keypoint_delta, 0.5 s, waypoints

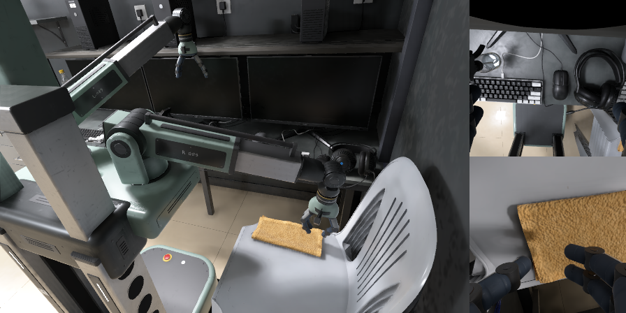R 215 712 614, -9 99 5, -88 -10 47, 33, tips 0 -25 146, 12 25 146, -12 24 147. L -233 321 1261, 0 100 0, 94 0 -34, 126, tips 0 75 145, 12 -74 147, -12 -74 147. Camera 1433, -5 54 84, 100 9 0

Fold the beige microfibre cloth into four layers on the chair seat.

R503548497505501502492499497t500500500i500500500m500500500 L500500500
